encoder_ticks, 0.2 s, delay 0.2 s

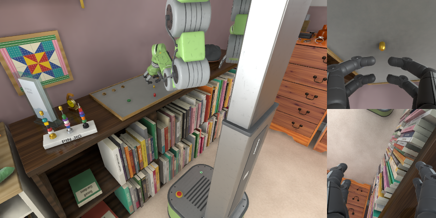R joints 62 -30 82 59 124 143 37, 252 -526 85, 0 0 -100, 91 41 0, 126, tips 18 -74 147, 18 74 147, -18 74 147, -18 -74 147. L joints -30 -17 65 55 20 -91 -48, 548 -34 51, 45 -12 -88, 26 97 0, 20, tips 18 18 131, 18 -18 130, -18 -19 130, -18 18 130. Torso joints 771. Base. Camera -303 665 549, 61 -57 -55, -69 -72 -3
2757,1701,2985,2714,3459,3669,2473,126,18,-74,147,18,74,147,-18,74,147,-18,-74,147,1710,1856,2792,2671,2273,1011,1500,20,18,18,131,18,-18,130,-18,-19,130,-18,18,130,771,0,0,2048

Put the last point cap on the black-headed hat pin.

2757,1701,2985,2714,3459,3669,2473,126,18,-74,147,18,74,147,-18,74,147,-18,-74,147,1710,1856,2760,2666,2253,1058,1487,20,18,18,130,18,-18,130,-18,-19,130,-18,17,130,771,0,0,2048
